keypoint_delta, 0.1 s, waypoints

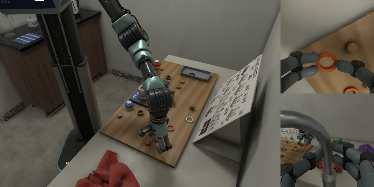R -504 350 345, 97 17 -17, -18 0 -98, 13, tips 0 -15 144, 12 15 145, -12 14 145. L 48 657 478, 0 100 0, -48 0 88, 28, tips 0 23 130, 12 -21 131, -12 -22 131. Base. Camera 717, -2 64 77, 100 3 0

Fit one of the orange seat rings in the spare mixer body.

R499500500499500488503500512t500531482i500470483m500470484 L433446502506499488492499513t500493496i500506498m500506498 B500500500
